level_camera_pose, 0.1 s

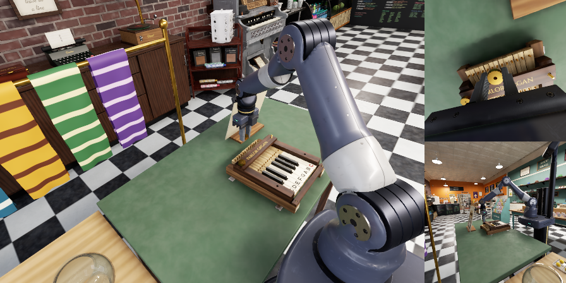R 103 579 766, 0 100 0, 72 0 70, 27. Base. Camera 712, -4 61 79, 100 6 0
R526645442500600500572500570027 B500500500

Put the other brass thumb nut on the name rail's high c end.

R533639442500600500534500594015
